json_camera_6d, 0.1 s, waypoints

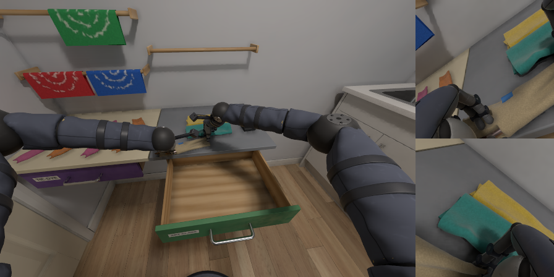R -4 -5 700, -9 79 61, -24 -61 75, 0, tips 14 35 125, 25 50 126, 6 48 126, -10 43 58, -22 41 52. L -161 51 615, -4 66 75, 34 72 -61, 15, tips 15 -34 123, 23 -64 125, 6 -64 124, -10 -40 64, -22 -39 58. Base. Head 0 39. Camera 1257, 0 -78 -63
{"right": {"position": [-0.004, -0.005, 0.700], "rotation": [-0.968, 0.078, -0.239, -0.236, -0.614, 0.754], "gripper": 0.000, "thumb": [0.014, 0.035, 0.125], "index": [0.025, 0.050, 0.126], "middle": [0.006, 0.048, 0.126], "ring": [-0.010, 0.043, 0.058], "little": [-0.022, 0.041, 0.052]}, "left": {"position": [-0.161, 0.051, 0.615], "rotation": [0.940, -0.230, 0.252, 0.338, 0.720, -0.606], "gripper": 0.015, "thumb": [0.015, -0.034, 0.123], "index": [0.023, -0.064, 0.125], "middle": [0.006, -0.064, 0.124], "ring": [-0.010, -0.040, 0.064], "little": [-0.022, -0.039, 0.058]}, "base": [0.000, 0.000, 0.000], "head": [-0.001, 0.681]}

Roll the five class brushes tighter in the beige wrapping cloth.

{"right": {"position": [-0.004, -0.005, 0.700], "rotation": [-0.966, 0.086, -0.244, -0.244, -0.617, 0.748], "gripper": 0.000, "thumb": [0.015, 0.047, 0.123], "index": [0.023, 0.045, 0.124], "middle": [0.006, 0.045, 0.124], "ring": [-0.010, 0.043, 0.057], "little": [-0.021, 0.041, 0.052]}, "left": {"position": [-0.161, 0.055, 0.618], "rotation": [0.942, -0.226, 0.250, 0.334, 0.721, -0.607], "gripper": 0.022, "thumb": [0.015, -0.028, 0.124], "index": [0.023, -0.065, 0.124], "middle": [0.006, -0.065, 0.124], "ring": [-0.010, -0.040, 0.065], "little": [-0.021, -0.039, 0.060]}, "base": [-0.001, 0.000, -0.001], "head": [-0.013, 0.677]}
